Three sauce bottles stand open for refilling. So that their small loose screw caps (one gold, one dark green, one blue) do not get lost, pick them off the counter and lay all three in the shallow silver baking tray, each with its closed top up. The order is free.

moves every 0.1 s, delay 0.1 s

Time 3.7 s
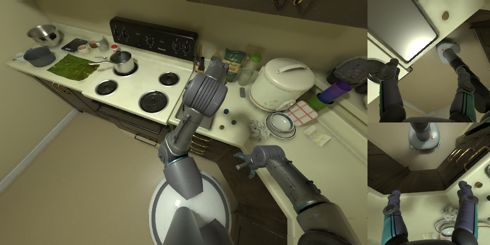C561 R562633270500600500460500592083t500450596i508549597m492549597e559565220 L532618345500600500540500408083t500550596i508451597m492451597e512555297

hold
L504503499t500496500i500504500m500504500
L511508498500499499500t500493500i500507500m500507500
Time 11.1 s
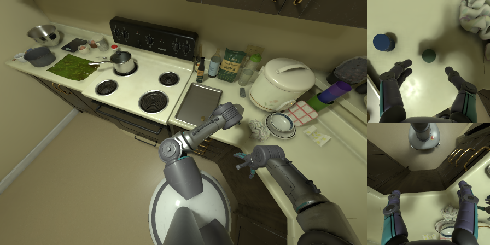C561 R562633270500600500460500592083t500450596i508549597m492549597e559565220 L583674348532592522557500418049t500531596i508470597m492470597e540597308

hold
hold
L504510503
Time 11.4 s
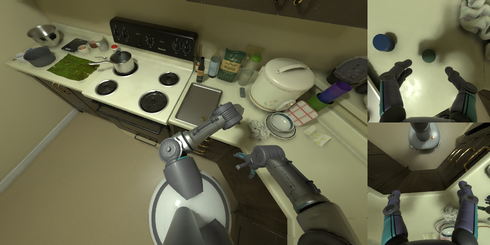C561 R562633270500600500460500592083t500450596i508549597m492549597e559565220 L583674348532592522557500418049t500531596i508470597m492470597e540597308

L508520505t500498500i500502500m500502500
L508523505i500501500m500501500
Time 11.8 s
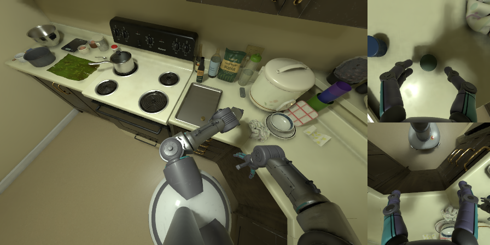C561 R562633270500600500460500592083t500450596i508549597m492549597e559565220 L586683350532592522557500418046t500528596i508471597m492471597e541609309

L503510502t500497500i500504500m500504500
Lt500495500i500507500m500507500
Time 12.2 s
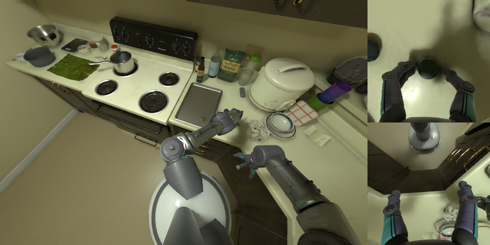C561 R562633270500600500460500592083t500450596i508549597m492549597e559565220 L587686350532592522557500418037t500524596i508476597m492476597e540614309

L500500500t500494499i500505499m500505499
Lt500499500i500501500m500501500
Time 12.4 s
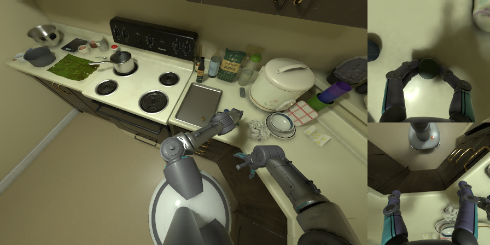C561 R562633270500600500460500592083t500450596i508549597m492549597e559565220 L587685350532592522557500418027t500519596i508481597m492481597e540614309

Lm500501500
L500498500t500494499i500504499m500504499
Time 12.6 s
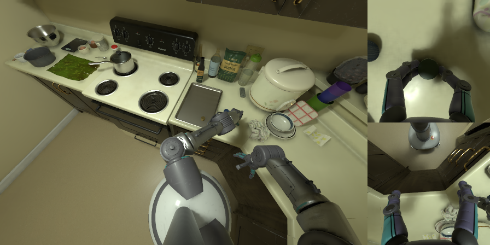C561 R562633270500600500460500592083t500450596i508549597m492549597e559565220 L587686350532592522557500418027t500519596i508481597m492481597e540614309

L498492501t500489497i500509498m500509498
L494486502t500485495i500512497m500511497
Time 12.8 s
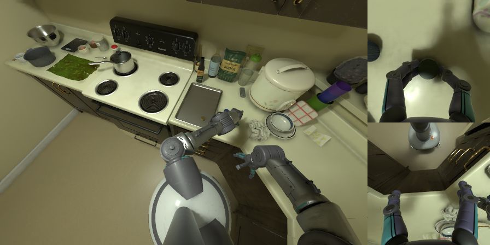C561 R562633270500600500460500592083t500450596i508549597m492549597e559565220 L587685350532592522557500418026t500518596i508481597m492482597e540614309

L486481507m500511497
L477479511t500486495i500511497m500512497
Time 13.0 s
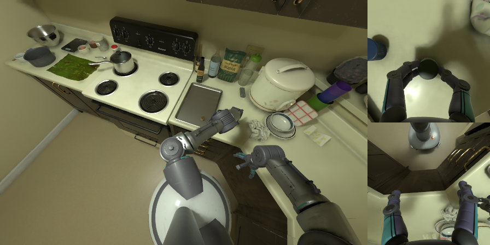C561 R562633270500600500460500592083t500450596i508549597m492549597e559565220 L585682351532592522557500418024t500517596i508482597m492482596e540610310

L467482515
L461486518m500511497
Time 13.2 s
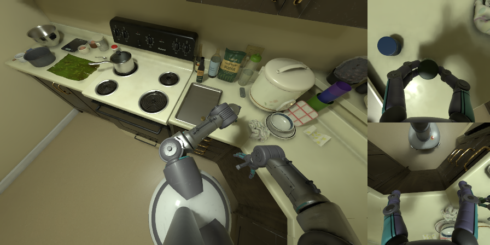C561 R562633270500600500460500592083t500450596i508549597m492549597e559565220 L580677354532592522557500418023t500517596i508483596m492483597e539603312

L458490519
L457495519
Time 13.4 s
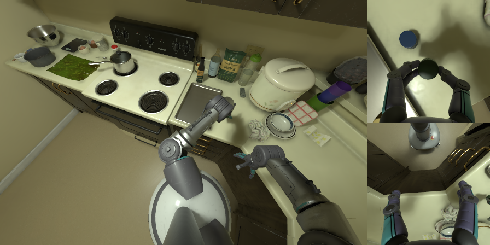C561 R562633270500600500460500592083t500450596i508549597m492549597e559565220 L571675358532592522557500418023t500517596i508483596m492483597e534597317

L456499520
L456502520
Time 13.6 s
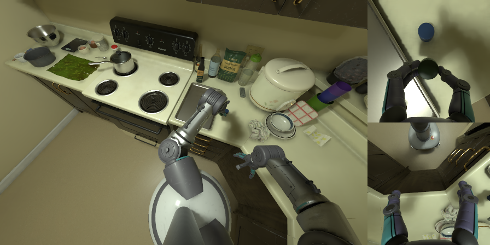C561 R562633270500600500460500592083t500450596i508549597m492549597e559565220 L562674362532592522557500418023t500517596i508483596m492483597e528593322

L458507520
L461512518
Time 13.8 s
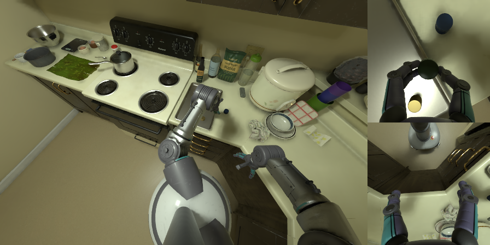C561 R562633270500600500460500592083t500450596i508549597m492549597e559565220 L550675368532592522557500418023t500517596i508483596m492483597e517593329

L468515515
L477517511
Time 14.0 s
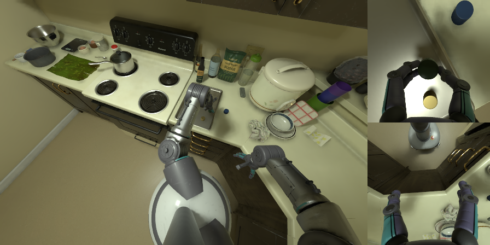C561 R562633270500600500460500592083t500450596i508549597m492549597e559565220 L545678371532592522557500418023t500517596i508483596m492483597e514594331

L487516506
L494513502t500489497i500508498m500508498
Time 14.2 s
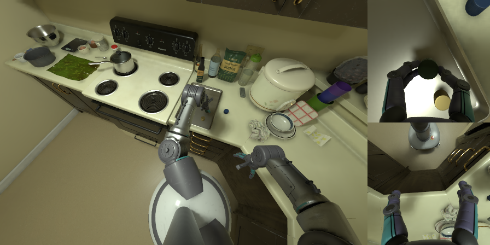C561 R562633270500600500460500592083t500450596i508549597m492549597e559565220 L541681373532592522557500418023t500517596i508483596m492483597e510597333

L498508501t500496499i500503499m500503499
L500504500t500501500i500499500m500499500
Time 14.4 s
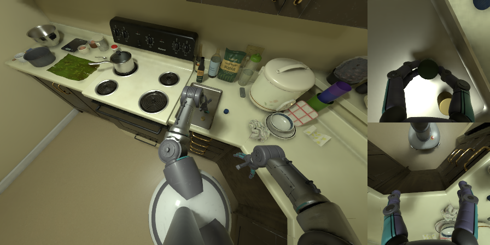C561 R562633270500600500460500592083t500450596i508549597m492549597e559565220 L540684373532592522557500418024t500518596i508483597m492483597e509600334

hold
L500500500t500501500i500499500m500499500
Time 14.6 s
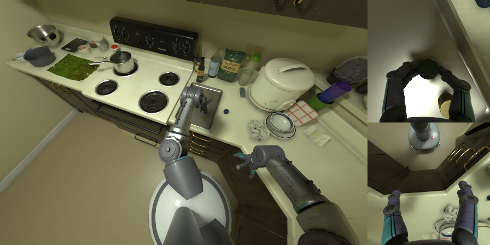C561 R562633270500600500460500592083t500450596i508549597m492549597e559565220 L540685373532592522557500418026t500519596i508481597m492482597e509601334

Lm500499500
Lt500503500i500497500m500497500
